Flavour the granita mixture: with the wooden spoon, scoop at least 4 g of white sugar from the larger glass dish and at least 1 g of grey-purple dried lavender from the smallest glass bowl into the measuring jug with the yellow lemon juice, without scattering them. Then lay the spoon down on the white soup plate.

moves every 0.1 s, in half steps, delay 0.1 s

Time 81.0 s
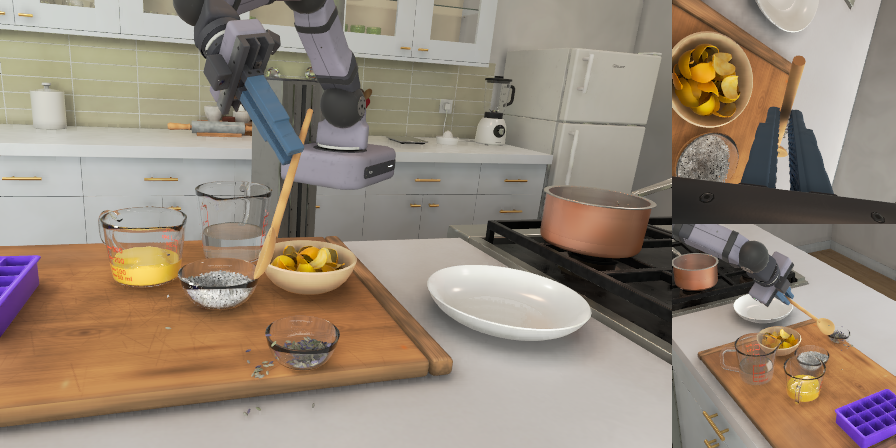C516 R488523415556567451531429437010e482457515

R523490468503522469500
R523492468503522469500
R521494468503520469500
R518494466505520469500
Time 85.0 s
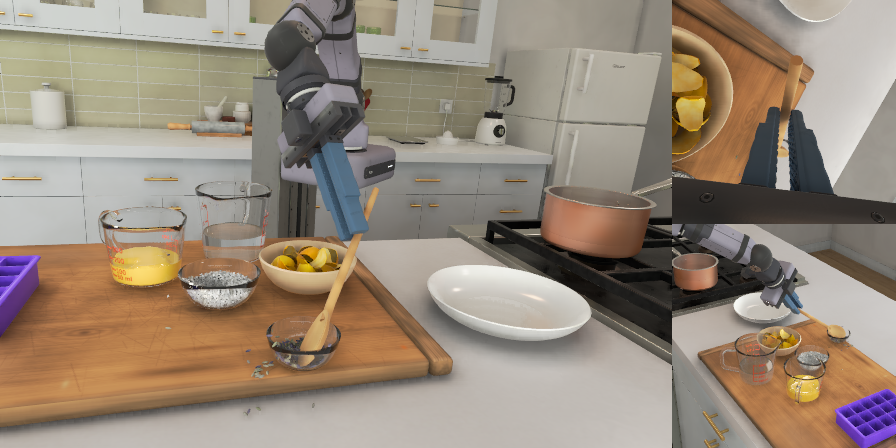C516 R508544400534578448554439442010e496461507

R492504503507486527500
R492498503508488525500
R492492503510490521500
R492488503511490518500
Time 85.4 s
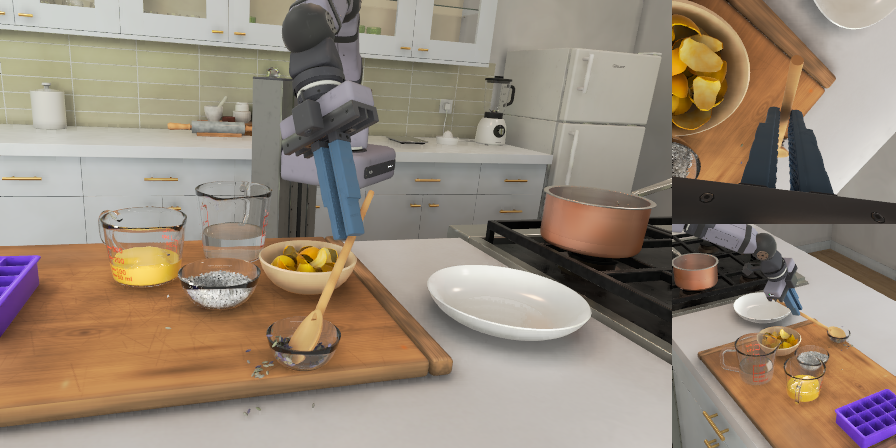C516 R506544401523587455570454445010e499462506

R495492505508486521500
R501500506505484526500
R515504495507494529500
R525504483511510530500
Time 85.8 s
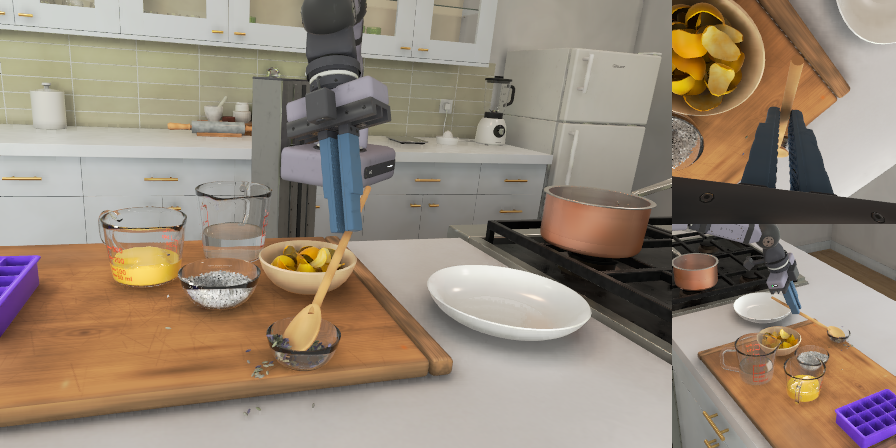C516 R505543402511592462581470450010e501464504

R536512484506520532500
R541520489497522531500
R541522493495520529500
R535522492493518528500
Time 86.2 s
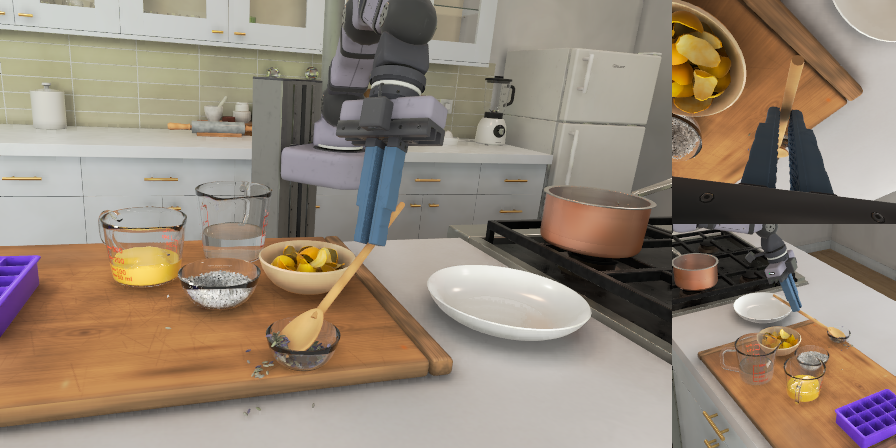C516 R513546399484593465578490438010e513471499

R523524494490512526500
R513520502486504523500
R504516511483496521500
R502516514481492522500
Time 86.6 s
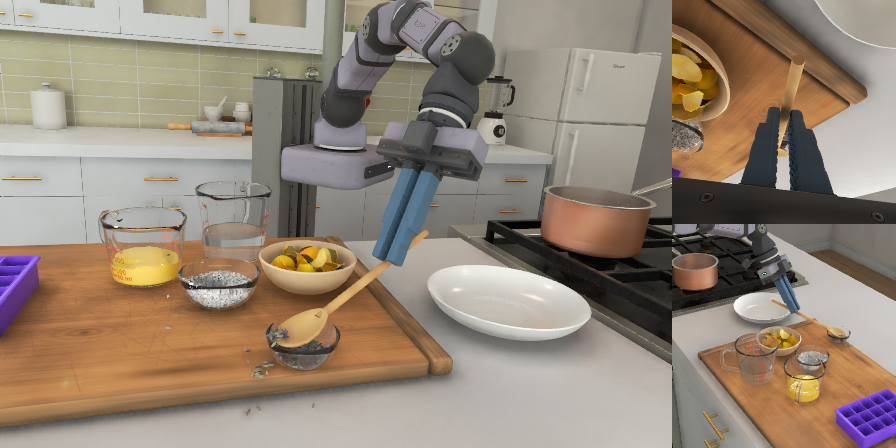C516 R517550398465584459575499433010e522475498

R510524508484496525500
R516526501486502525500
R514512500488504512500
R506496499489502498500
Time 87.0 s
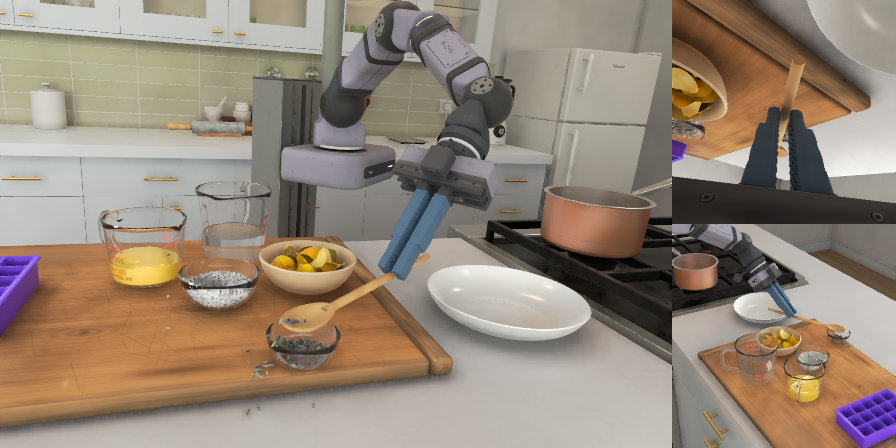C516 R520555400452572450575504434010e528474501

R498490502
hold
hold
R502500498
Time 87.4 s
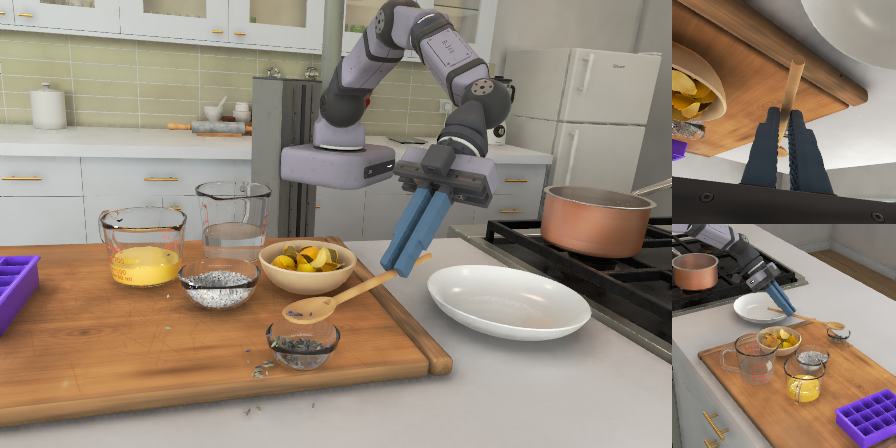C516 R520554400453571447575500434010e528472502

hold
hold
hold
hold
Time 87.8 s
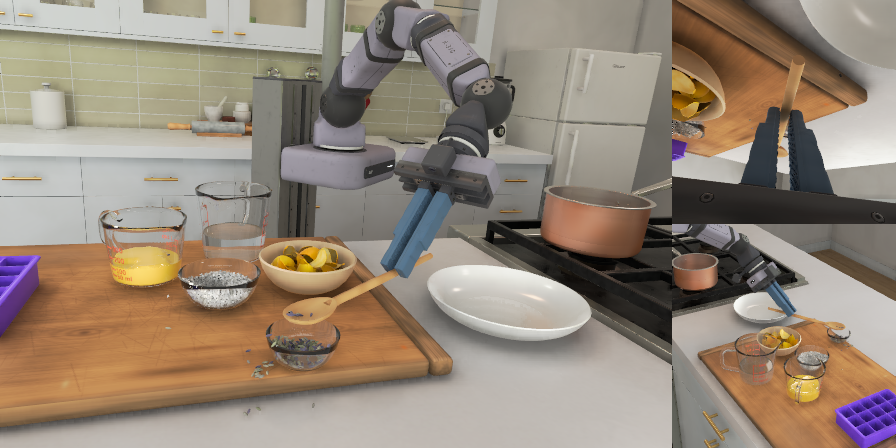C516 R520554400453571448575501434010e528473502

hold
R498500500
hold
R500500498
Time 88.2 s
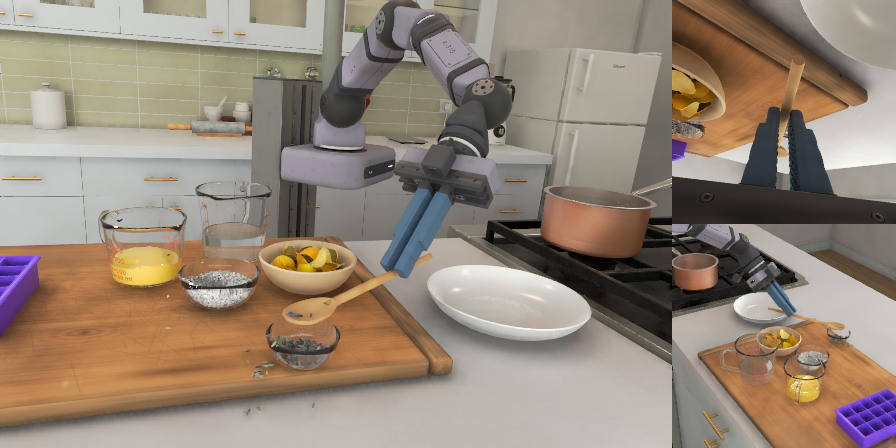C516 R520554400453571448575501434010e528472502

hold
R500500500
R500494500496500503500
R498482500495502505500
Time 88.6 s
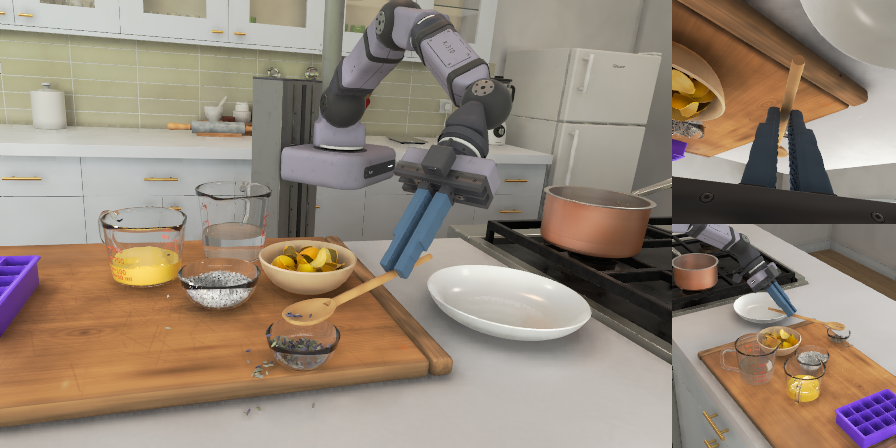C516 R520554399453571447575501434010e528473502

R497474505493504505500
R491474506491506508500
R483478509491510508500
R476484514493512507500
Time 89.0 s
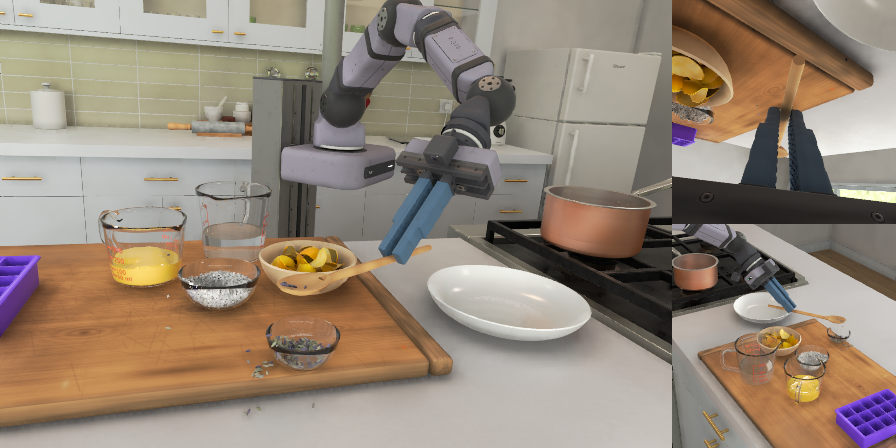C516 R518549400448565445573500431010e529471503

R471486519495514505500
R467484522496518503500
R463484523500518502500
R459488523500518500500
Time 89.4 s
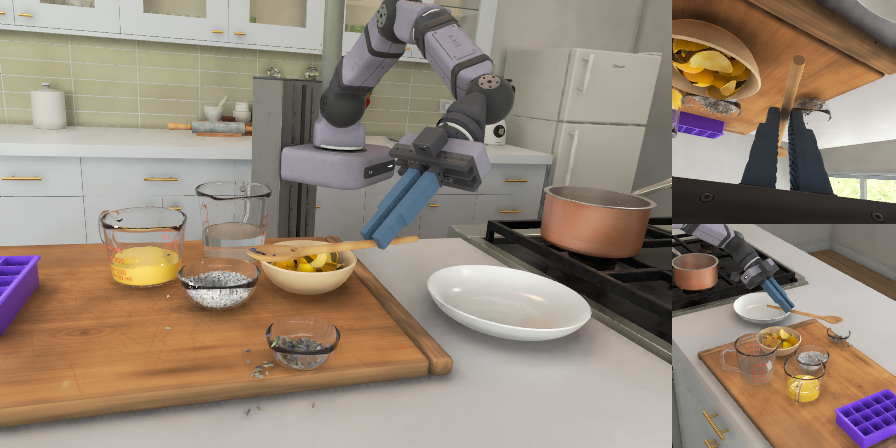C516 R512545405440562449564500423010e529469504

R458492526500518500500
R458494526502518500500
R457494524502516500500
R457496524500516500500
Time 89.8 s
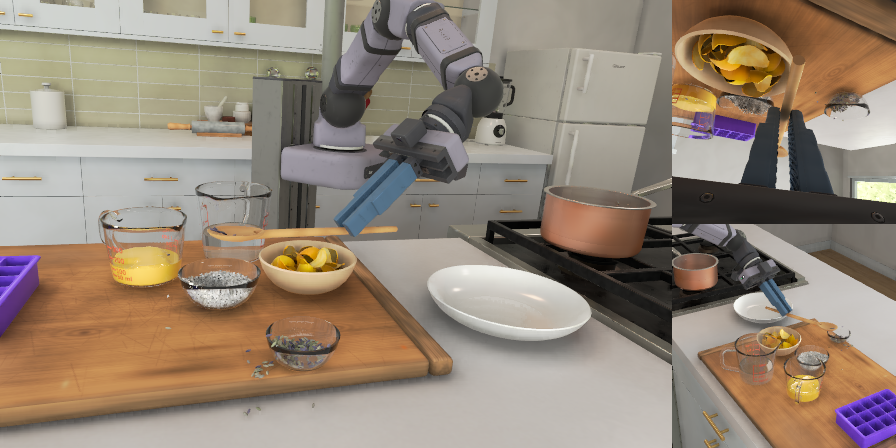C516 R503544410434563458554500416010e526468505

R458498526500516500500
R457498524500516500500
R459496521500514500500
R459498521502514500500
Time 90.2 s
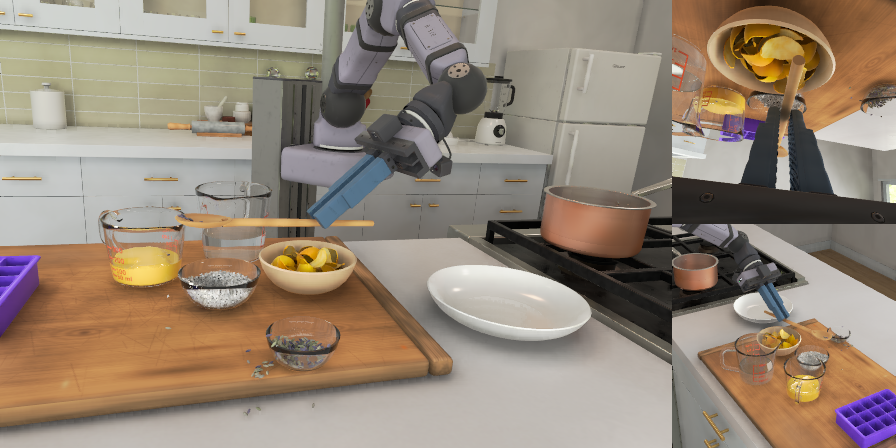C516 R494543415430563466543500410010e523466505

R461498521502514500500
R463496521502512498500
R465494520501512496500
R465492518501512494500
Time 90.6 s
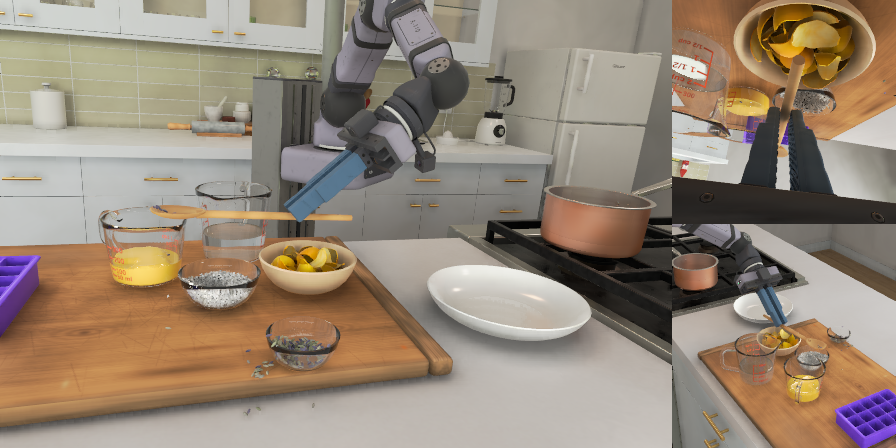C516 R485542420428564474535500406010e520465505

R465492518503512493500
R466494516503510491500
R474492513503508491500
R480492512503506491500
